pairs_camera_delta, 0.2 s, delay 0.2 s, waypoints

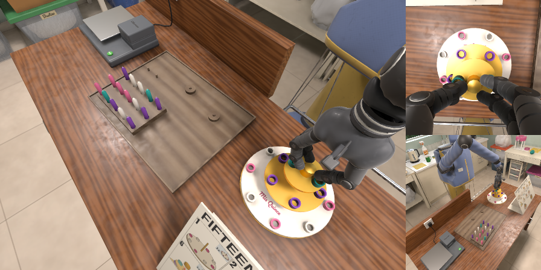R 241 69 441, 1 50 87, -61 -68 40, 18, tips 0 -22 177, 15 21 178, -15 17 177. Camera 594, 0 -50 -86

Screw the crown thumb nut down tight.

position x=-3 y=+1 z=+0 rotation rx=+0.6 ry=+23.0 rz=+40.6 grip=-16 thumb thumb_x=+0 thumb_y=+7 thumb_z=-2 index index_x=+0 index_y=-4 index_z=-1 middle middle_x=+0 middle_y=+0 middle_z=+0
